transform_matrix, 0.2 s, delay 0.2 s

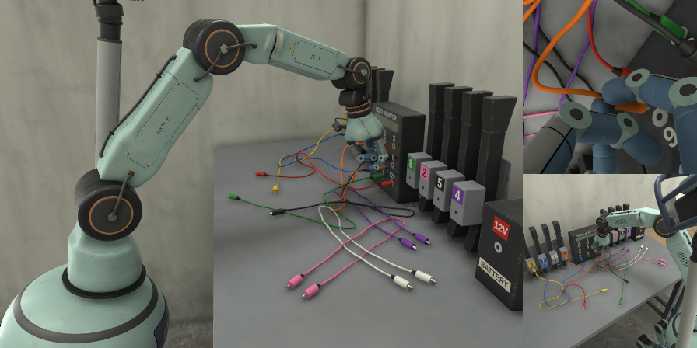R 580 175 89, 24 -1 -97, 97 -1 24, 14, tips 0 28 102, 8 -2 134, -8 -2 134. Base. Camera 199 -788 447, 9 94 -33, 99 -12 -6
matrix: 0.009 0.971 0.239 0.580 1.000 -0.006 -0.013 0.175 -0.012 0.239 -0.971 0.089; gripper: 0.014; thumb: 0.000 0.028 0.102; index: 0.008 -0.002 0.134; middle: -0.008 -0.002 0.134
base: 0.000 0.000 0.000

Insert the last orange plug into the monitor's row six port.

matrix: 0.009 0.952 0.307 0.591 1.000 -0.006 -0.012 0.173 -0.010 0.307 -0.952 0.093; gripper: 0.017; thumb: 0.000 0.029 0.102; index: -0.010 -0.004 0.122; middle: 0.010 -0.004 0.123
